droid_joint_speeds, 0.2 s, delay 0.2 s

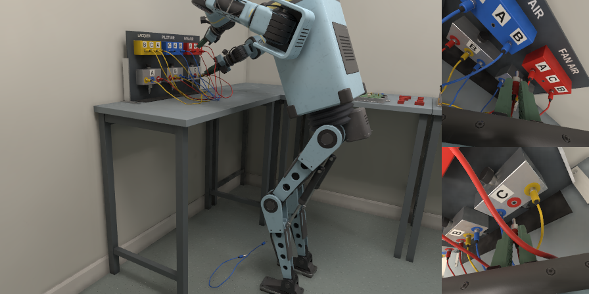R joints 118 47 -116 107 20 -37 -59, 634 -187 970, 81 29 -51, -1 -86 -50, 11. L joints 133 3 -106 89 54 -67 -48, 615 -83 1120, 82 -14 -55, 23 -80 55, 11. Torso joints 445. Base. Camera -443 1465 1107, 49 -83 -28, -86 -52 3

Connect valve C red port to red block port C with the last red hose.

[0.01, -0.08, -0.03, -0.16, 0.04, 0.12, -0.01, 1.00, -0.28, -0.30, -0.01, -0.57, -0.27, 0.60, -0.15, 1.00, 0.000, 0.000, 0.000, 0.00]
